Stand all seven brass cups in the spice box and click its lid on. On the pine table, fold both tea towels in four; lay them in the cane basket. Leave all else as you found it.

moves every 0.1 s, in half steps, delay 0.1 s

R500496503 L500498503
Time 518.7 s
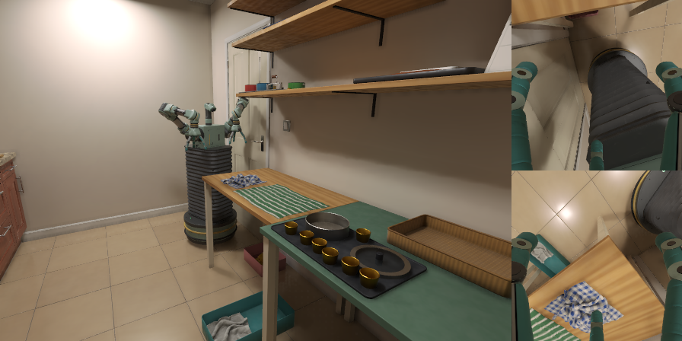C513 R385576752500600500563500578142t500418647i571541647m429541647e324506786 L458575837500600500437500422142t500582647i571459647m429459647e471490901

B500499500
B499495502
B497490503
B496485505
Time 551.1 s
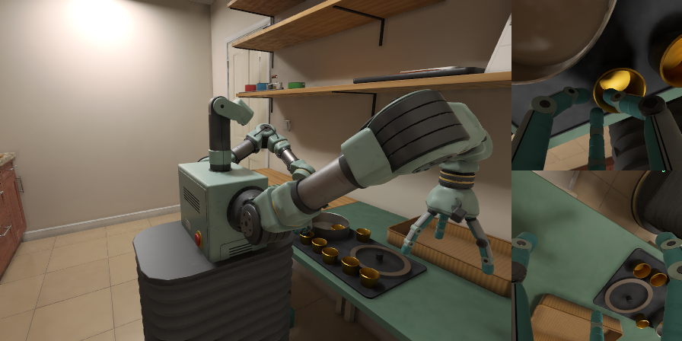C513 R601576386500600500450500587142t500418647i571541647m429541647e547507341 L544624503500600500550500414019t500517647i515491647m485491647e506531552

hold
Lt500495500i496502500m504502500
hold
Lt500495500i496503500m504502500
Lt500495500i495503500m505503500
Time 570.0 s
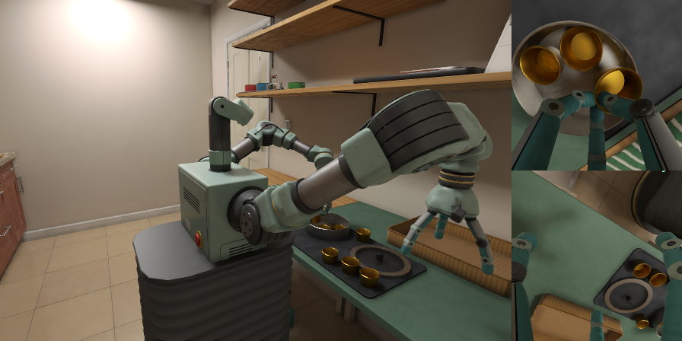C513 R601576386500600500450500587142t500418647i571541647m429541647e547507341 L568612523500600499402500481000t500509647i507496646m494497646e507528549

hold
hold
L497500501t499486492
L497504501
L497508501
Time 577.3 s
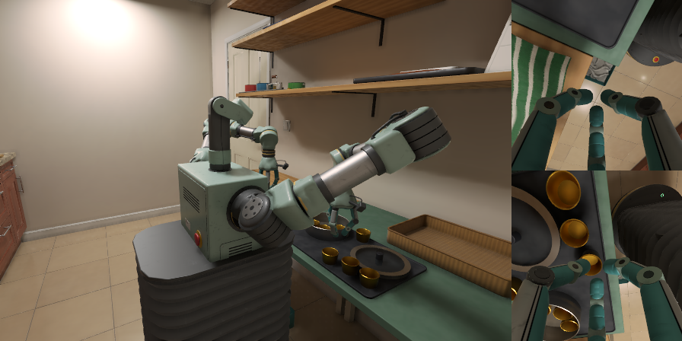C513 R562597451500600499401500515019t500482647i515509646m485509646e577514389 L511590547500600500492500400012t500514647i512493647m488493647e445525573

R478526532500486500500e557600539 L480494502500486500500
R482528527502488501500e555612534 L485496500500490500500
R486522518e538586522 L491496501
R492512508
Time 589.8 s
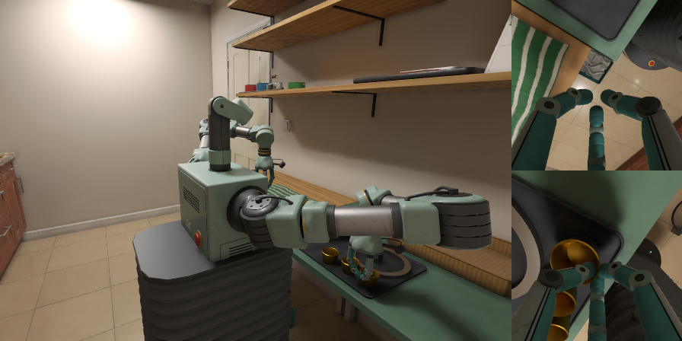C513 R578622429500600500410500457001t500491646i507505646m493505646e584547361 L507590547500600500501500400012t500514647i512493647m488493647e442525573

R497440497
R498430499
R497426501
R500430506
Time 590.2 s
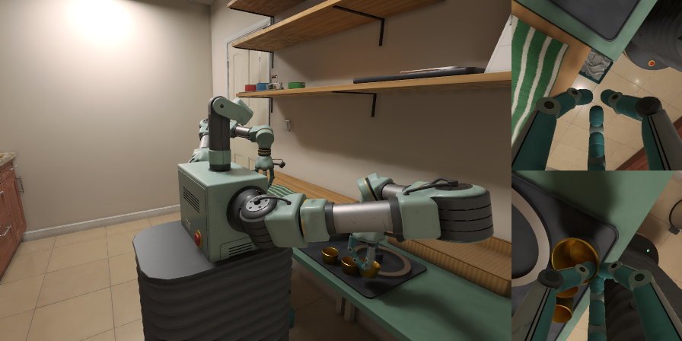C513 R578610429500600500410500457001t500491647i507504646m493504646e582541360 L507590547500600500501500400012t500514647i512493647m488493647e442525573

R499446523500502500500
R501466544500504500500
R503482562500504500500t500509495i496494497m505493496
R503492571500506500500
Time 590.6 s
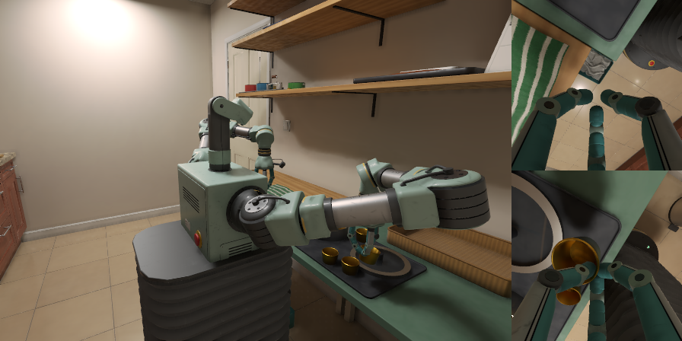C513 R578603435500600500409500459001t500491647i507504646m493504646e583537366 L507590547500600500501500400012t500514647i512493647m488493647e442525573

R504496573501506498500
R504498575501506498500
R504498575501506498500
R502498574502506501500
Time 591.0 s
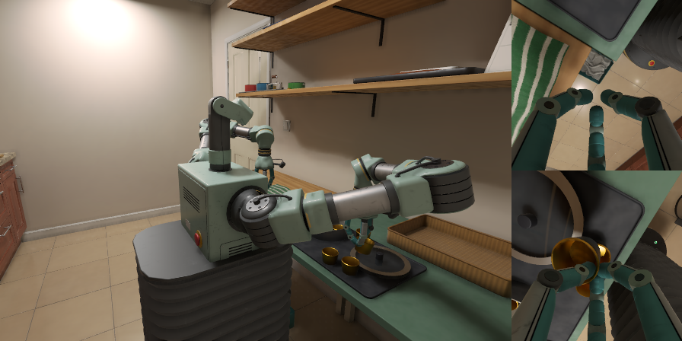C513 R579603448500600500408500462001t500490646i507504646m493504646e586535379 L507590547500600500501500400012t500514647i512493647m488493647e442525573

R504498575502506501500t500510494m504493496e509494577
R504496573502506501500
R504498573501506498500
R504498573501506498500
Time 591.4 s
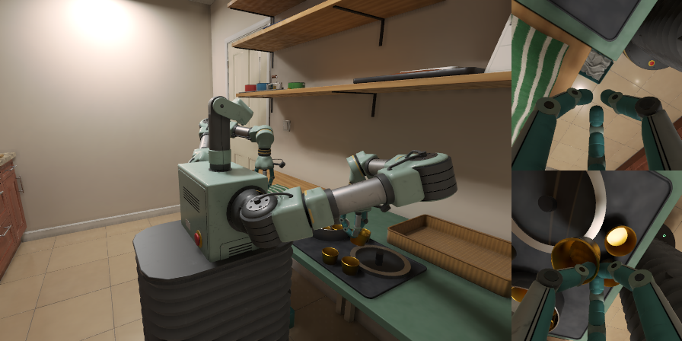C513 R580603462500600500406500465001t500490646i507504645m493504645e587534392 L507590547500600500501500400012t500514647i512493647m488493647e442525573

R504498573500506500500
R504496573502506501500t500510495i497494497
R502496572502506501500
R502498572501506498500
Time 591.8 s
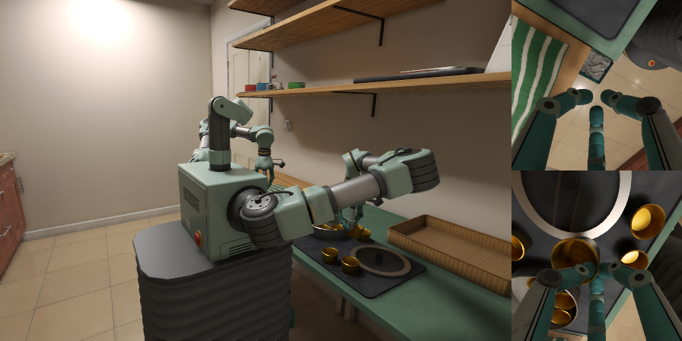C513 R581603475500600500405500469001t500490646i507504645m493504645e587534405 L507590547500600500501500400012t500514647i512493647m488493647e442525573

R504498573501506498500
R504496573501506498500
R504496573502506501500
R504496573502506501500
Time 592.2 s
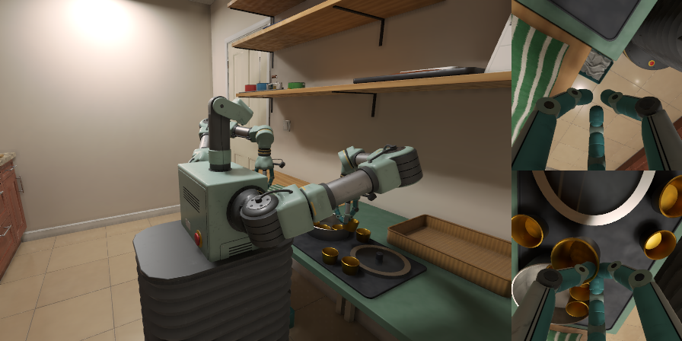C513 R582603488500600500404500472001t500490646i507504645m493504645e585535418 L507590547500600500501500400012t500514647i512493647m488493647e442525573

R504498573503506499500
R504498573501506498500
R504498573501506498500
R504498573500508500500
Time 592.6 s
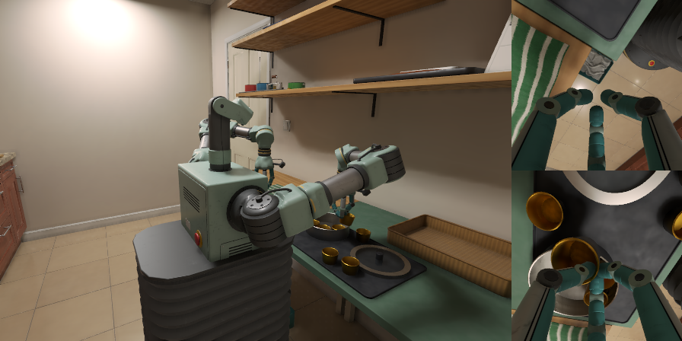C513 R583603502500600500403500476001t500490646i507504645m493504645e581536431 L507590547500600500501500400012t500514647i512493647m488493647e442525573

R502496572
R503496571501506498500
R504498564503506499500
R503500555
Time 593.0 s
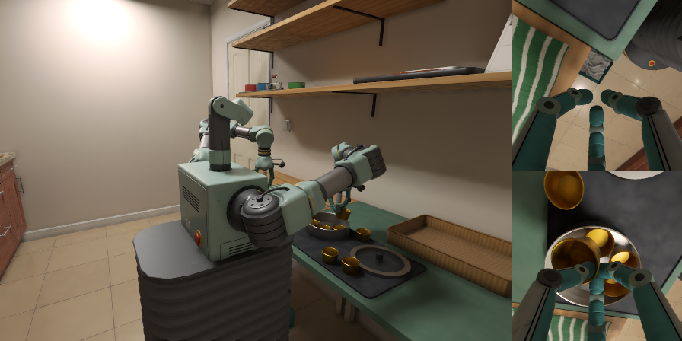C513 R584603515500600500402500480001t500490646i507504645m493504645e575539444 L507590547500600500501500400012t500514647i512493647m488493647e442525573

R503506540
R502510527501502498500
R501514513
R498514504
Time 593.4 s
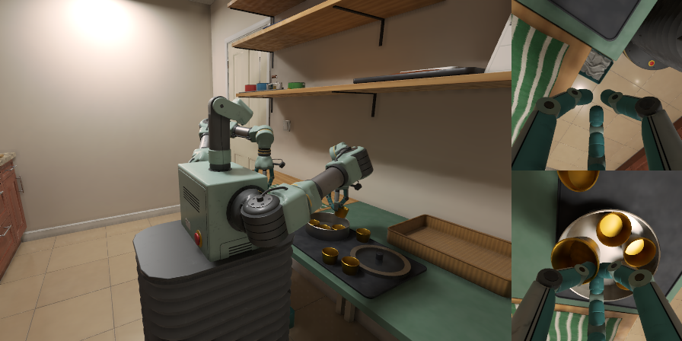C513 R584605521500600500402500481001t500490646i507504645m493504645e571541451 L507590547500600500501500400012t500514647i512493647m488493647e442525573

hold
hold
R500498496t500511494i498494498m504493497
hold
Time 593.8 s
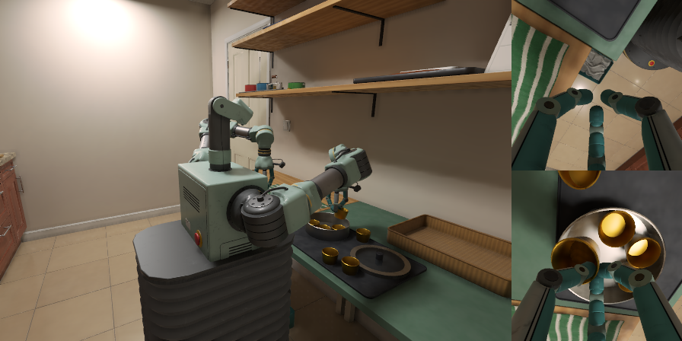C513 R584606521501600500402501481001t500490646i507504645m493504645e571542451 L507590547500600500501500400012t500514647i512493647m488493647e442525573

hold
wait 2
R498498495
hold
hold
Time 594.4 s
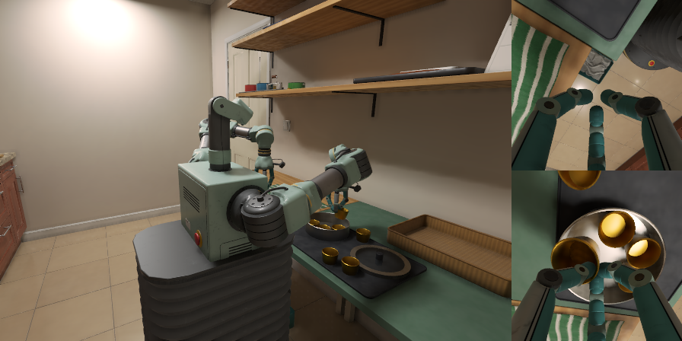C513 R584607521501600500402501481001t500490646i507504646m493504646e571542451 L507590547500600500501500400012t500514647i512493647m488493647e442525573

hold
R499500497
R499504497
R497508497
R498512495
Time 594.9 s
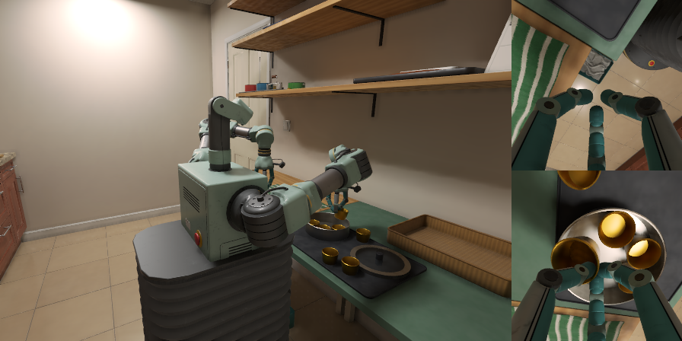C513 R584608521501600500402501481001t500490646i507504646m493504646e571543451 L507590547500600500501500400012t500514647i512493647m488493647e442525573

R498516495499502502500
R500520496
R499520497
R499522497
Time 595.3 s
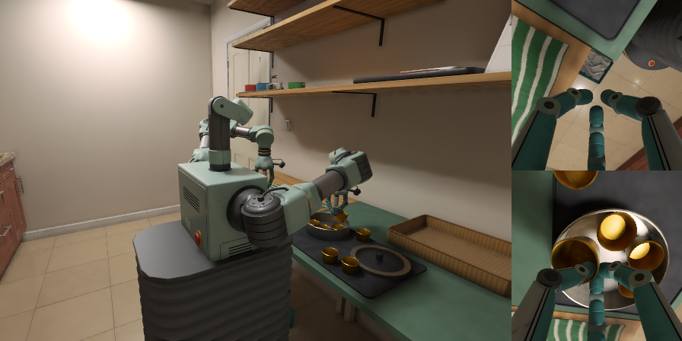C513 R584611521500600500402500482001t500490646i507504646m493504646e572545451 L507590547500600500501500400012t500514647i512493647m488493647e442525573

R499522497
R497524497
R498522495
R498522495
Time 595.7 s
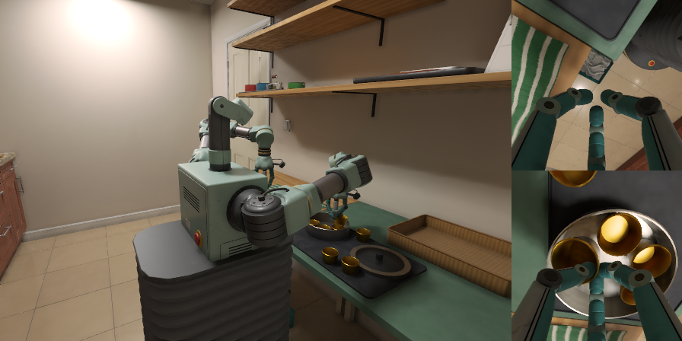C513 R584616521500600500402500482001t500490646i507504646m493504646e572548451 L507590547500600500501500400012t500514647i512493647m488493647e442525573

R500522496
R499522497
R499520497
R499518497
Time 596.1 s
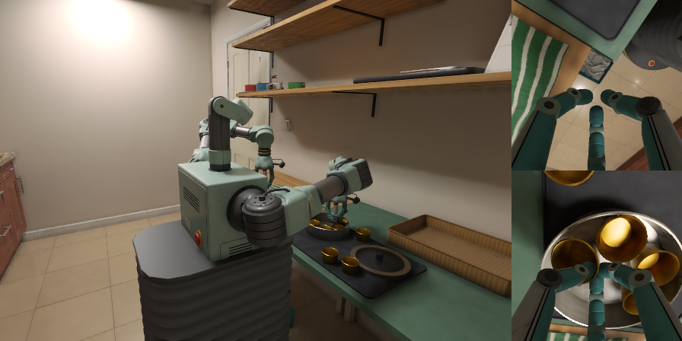C513 R584620521500600500402500482001t500490646i507504646m493504646e573550452 L507590547500600500501500400012t500514647i512493647m488493647e442525573

R502514496
R502512496
R503508497
R502508496t500512494i497493497m505492495
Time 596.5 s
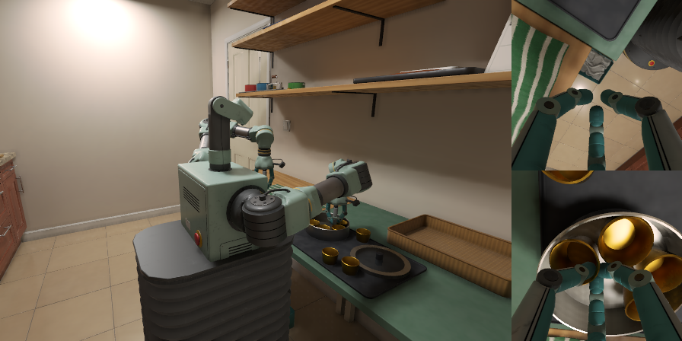C513 R584622521500600500402500482001t500490646i506504645m493504646e573552452 L507590547500600500501500400012t500514647i512493647m488493647e442525573

Rt500513493i496492496m507491494
Ri495491495m508490493
R500504494
Ri496491496
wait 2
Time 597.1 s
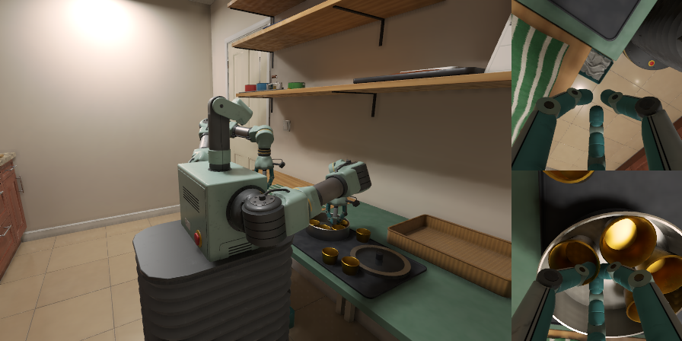C513 R585622521500600500402500482000t500491646i506504645m493503646e572552452 L507590547500600500501500400012t500514647i512493647m488493647e442525573

R500498494500496500500
R501496492500490500500
R501494492500486500500
R502496490502484501500
R500496489502482501500
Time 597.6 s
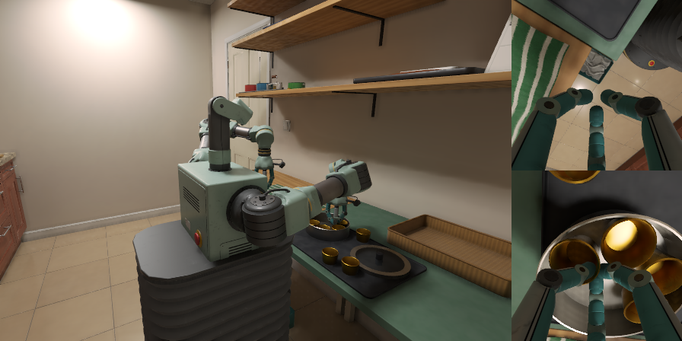C513 R585622521500600500403500476000t500491646i506504645m493503646e573552452 L507590547500600500501500400012t500514647i512493647m488493647e442525573

R500498489500482500500i497491497
R502500490500482500500
R502500490500482500500
R502502490500482500500
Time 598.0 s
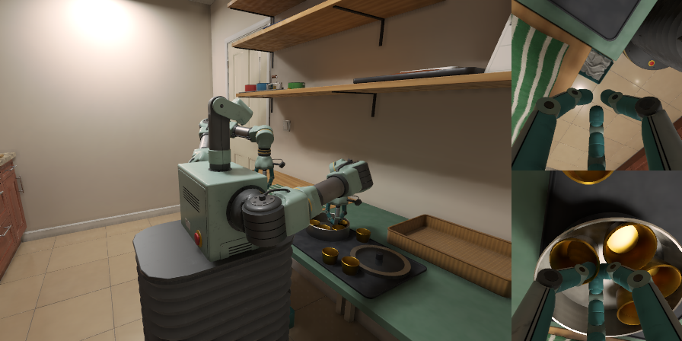C513 R585622520499600500406499465000t500490646i505504645m493503646e573551451 L507590547500600500501500400012t500514647i512493647m488493647e442525573

R503502488501482498500
R505502489501482498500
R505504489500482500500
R505506489500482500500
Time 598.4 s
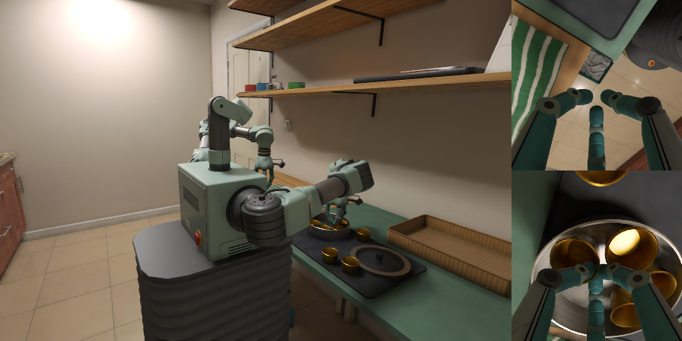C513 R585621520500600500410500456000t500490646i504504645m492503646e574551450 L507590547500600500501500400012t500514647i512493647m488493647e442525573

R506510490500484500500t499514492i500491497
hold
hold
hold
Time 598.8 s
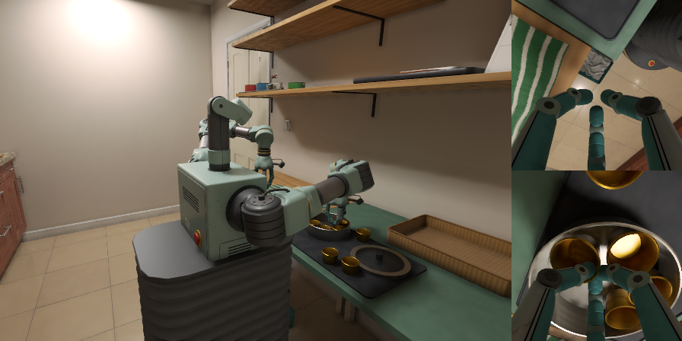C513 R585622519500600500414500450000t500490646i503504644m492502646e574551450 L507590547500600500501500400012t500514647i512493647m488493647e442525573

hold
R501498487
R499490487500502500500
R498488488500514500500
R495490496500528500500
R493494501500540500500
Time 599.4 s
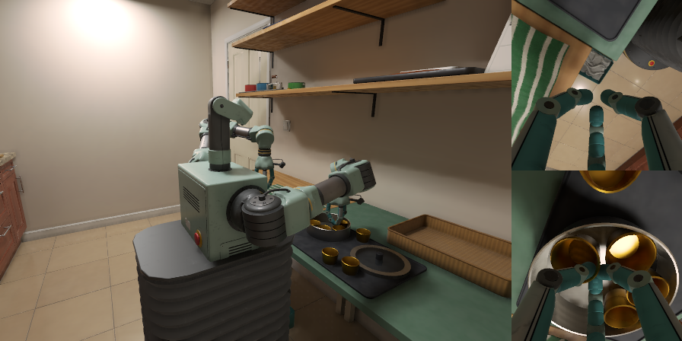C513 R585621518499600500411500454000t500490646i505504645m492503645e574550449 L507590547500600500501500400012t500514647i512493647m488493647e442525573

R491496507500544500500t499510495i501494499m506494496
R492496508500544500500t499510495
R494496508500544500500t499510495m505494496
R497496507500544500500t499511495
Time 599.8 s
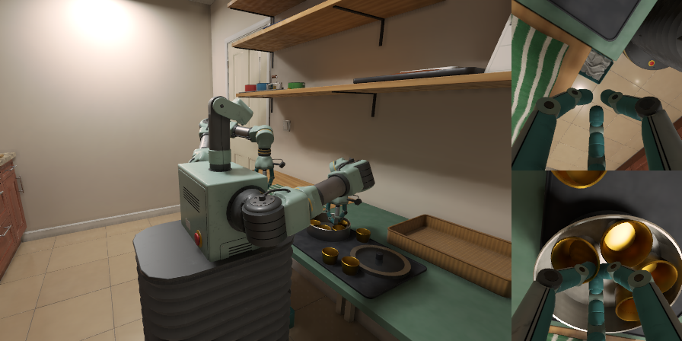C513 R584620520500600500403500478000t500490646i506504645m493503645e573551451 L507590547500600500501500400012t500514647i512493647m488493647e442525573

R497498507500544500500
R499498508500544500500
R499498508500544500500
R499496508500544500500
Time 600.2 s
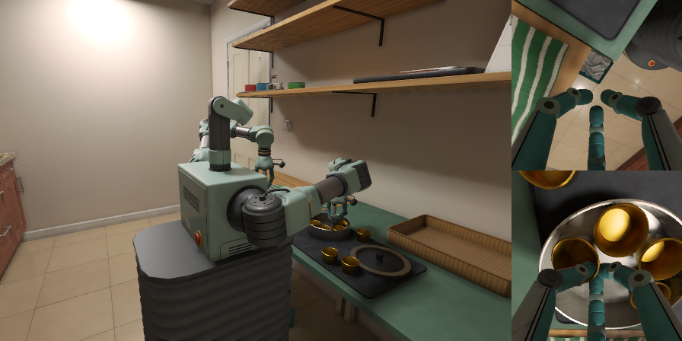C513 R584620522499600500400499504000t500490647i506504645m493503645e572551453 L507590547500600500501500400012t500514647i512493647m488493647e442525573

R500498506501542498500
R498502504501530498500
R500506500
R501508498
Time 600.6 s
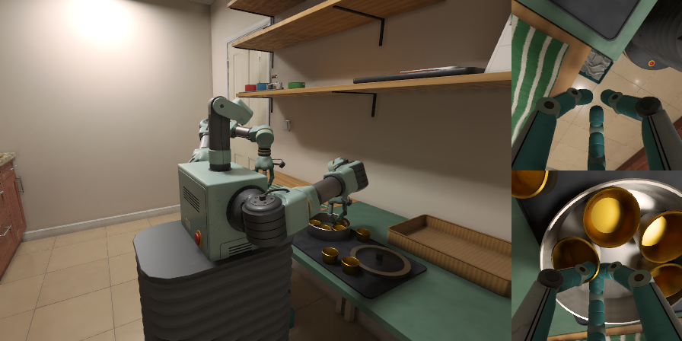C513 R584621523500600500404500526000t500490647i506504645m493503645e571552454 L507590547500600500501500400012t500514647i512493647m488493647e442525573

R502508496
R502508496
R502506496
R502504496
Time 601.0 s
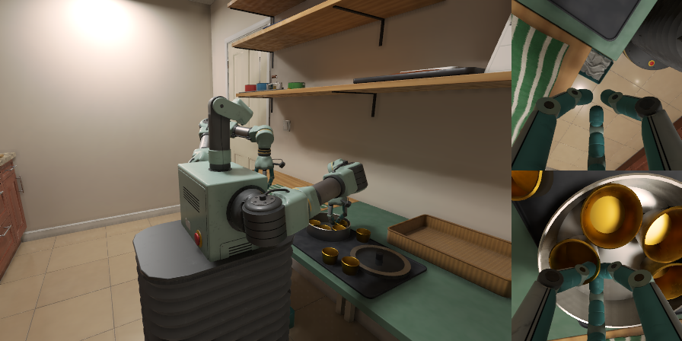C513 R585623523500600500404500527001t500491647i506504646m493504646e571553455 L507590547500600500501500400012t500514647i512493647m488493647e442525573

hold
hold
hold
Rt500507496i499496498m503495497
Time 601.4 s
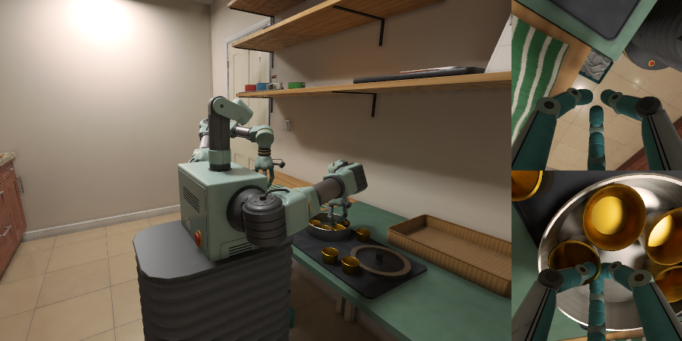C513 R585623523500600500404500527001t500491647i506504646m493504646e571554455 L507590547500600500501500400012t500514647i512493647m488493647e442525573

Rt500502499i500498500m501498499
Rt500499500i501500500m499500500
Rt500498500i502501500m498501500
Rt500497500i503501500m497501500
Rt500497500i503501500m497501500
hold
Ri502501500
Ri502501501m499501501
